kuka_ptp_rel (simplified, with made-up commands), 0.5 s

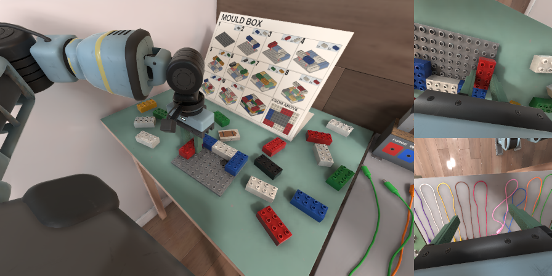R joints 147 80 -85 120 -71 112 -136, 378 -400 156, 0 -1 -100, 0 100 -1, 110. L joints 140 57 -106 117 97 -85 55, 463 272 23, 0 0 -100, 6 100 0, 31. Torso joints 319. Base. Head 35 44. Camera 207 46 374, 59 41 -69, 57 -82 0

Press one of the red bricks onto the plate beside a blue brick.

R: PTP_REL {A1 0.12, A2 0.23, A3 0.11, A4 0.21, A5 0.12, A6 0.09, A7 0.03}
L: PTP_REL {A1 1.00, A2 0.08, A3 0.98, A4 0.02, A5 1.37, A6 -1.68, A7 -0.04}
L: GRIP(0.3)
